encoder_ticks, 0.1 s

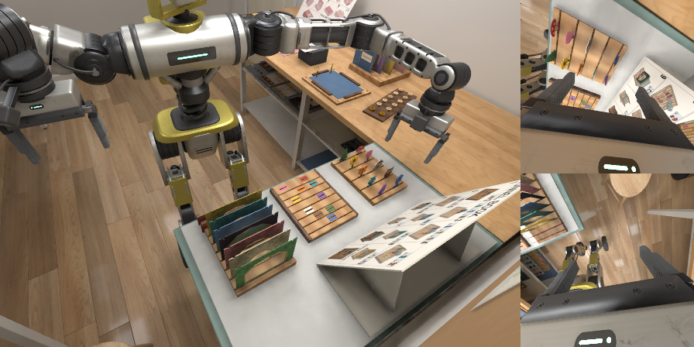R joints -6 119 29 127 -54 89 -135, 298 -286 339, 0 0 -100, 0 -100 0, 110. L joints 83 80 -82 79 95 -89 -71, 415 512 180, 3 -11 -99, 94 33 -1, 110. Torso joints 439. Base. Camera 795 -110 700, -62 27 -73, 38 92 2
1981,3399,2376,3488,1428,3059,513,110,2987,2959,1113,2952,3129,1040,1237,110,439,0,0,2048

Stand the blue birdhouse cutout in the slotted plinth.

1983,3400,2374,3488,1429,3057,513,110,3033,2924,1050,2919,3097,1046,1156,110,440,0,0,2048
